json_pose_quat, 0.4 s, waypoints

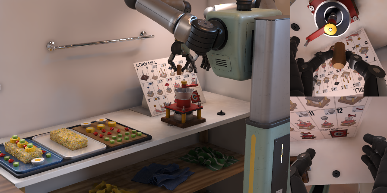R 577 -298 215, 25 0 -97, 0 -100 0, 91, tips 0 -55 145, 23 54 147, 0 54 147, -23 54 147. L 446 -20 270, 20 -16 -97, 61 79 0, 17, tips 0 19 144, 23 -78 145, 0 -15 146, -23 -78 145. Base. Camera -1203 1620 748, 73 -63 -26, -65 -76 0
{"right": {"position": [0.577, -0.298, 0.215], "rotation": [0.000, -0.992, 0.000, -0.125], "gripper": 0.091, "thumb": [0.000, -0.055, 0.145], "index": [0.023, 0.054, 0.147], "middle": [0.000, 0.054, 0.147], "ring": [-0.023, 0.054, 0.147]}, "left": {"position": [0.446, -0.020, 0.270], "rotation": [0.123, 0.318, 0.939, -0.042], "gripper": 0.017, "thumb": [0.000, 0.019, 0.144], "index": [0.023, -0.078, 0.145], "middle": [0.000, -0.015, 0.146], "ring": [-0.023, -0.078, 0.145]}, "base": [0.000, 0.000, 0.000]}

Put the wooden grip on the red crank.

{"right": {"gripper": 0.092, "middle": [0.000, 0.055, 0.147]}, "left": {"position": [0.423, -0.106, 0.261], "rotation": [0.125, 0.319, 0.939, -0.044], "gripper": 0.002, "thumb": [0.000, 0.009, 0.141], "middle": [0.000, 0.001, 0.140]}}
